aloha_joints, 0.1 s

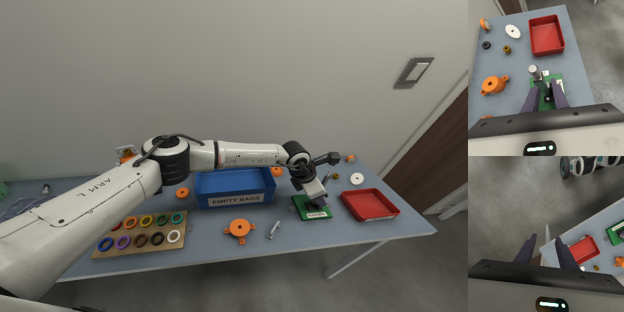R joints 123 78 -117 87 -84 96 -150, 421 -520 178, 0 0 -100, 38 93 0, 49. L joints 80 -3 -96 62 -93 46 -6, 537 -200 52, 19 -54 -82, -95 -33 0, 28. Torso joints 344. Base. Head 13 40. Camera 153 19 522, 75 17 -64, 23 -97 0
[1.397, -0.058, -1.667, 1.089, -1.627, 0.808, -0.102, 0.22, 2.141, 1.365, -2.035, 1.522, -1.464, 1.673, -2.617, 0.39, 0.344, 0.000, 0.000, 0.000, 0.230, 0.699]

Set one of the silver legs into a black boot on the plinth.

[1.397, -0.059, -1.667, 1.088, -1.627, 0.808, -0.102, 0.25, 2.141, 1.365, -2.035, 1.522, -1.464, 1.673, -2.617, 0.39, 0.344, 0.000, 0.000, 0.000, 0.230, 0.699]
